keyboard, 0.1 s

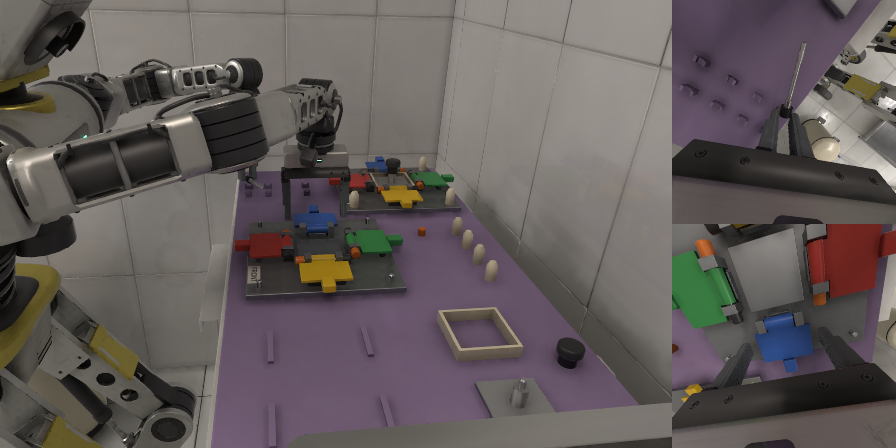R -27 395 854, 1 100 1, -99 1 -13, 92. L -181 394 1029, 1 99 -12, -86 -6 -50, 15. Base. Camera 461, 1 44 90, 100 -3 0

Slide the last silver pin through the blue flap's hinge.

R> d2 r3 s22 l1 x40 L> d3 r1 s22 k2 q7 j1 x10
